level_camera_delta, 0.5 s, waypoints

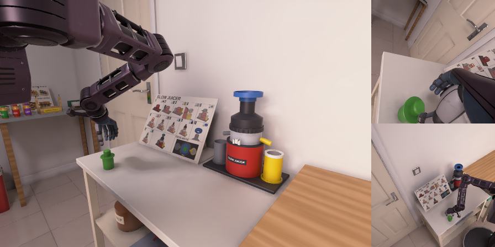R -325 245 728, 0 100 0, -2 0 100, 44, tips 13 11 104, 18 67 105, 3 68 105, -10 68 102, -23 70 92. Base. Camera 367, 0 24 97, 100 2 0

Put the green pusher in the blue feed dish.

R501502500500500500500t500499500r500500500l500500500 B500500500
